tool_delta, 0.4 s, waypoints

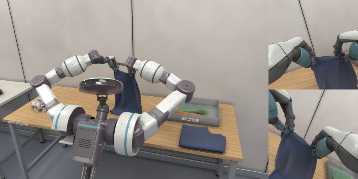R -35 656 1834, -7 93 37, 26 -34 90, 4, tips 22 48 152, 30 72 154, 6 71 154. L -166 619 1876, 43 88 21, -27 35 -90, 0, tips 21 -48 153, 30 -68 155, 5 -69 154. Base. Camera 1799, -1 40 92, 100 2 0

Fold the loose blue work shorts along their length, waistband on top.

R509447472500500500496t501512496i500491497m501498499 L504555475500499500499t502483495i499512496m501505498 B500500500
